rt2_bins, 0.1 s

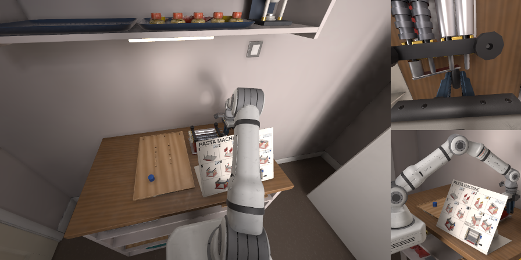R 677 -206 938, 0 2 -100, 100 1 0, 18. Base. Camera 7 135 1608, 73 -14 -67, -18 -98 0

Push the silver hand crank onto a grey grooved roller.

0 124 128 124 128 128 128 219 128 128 128
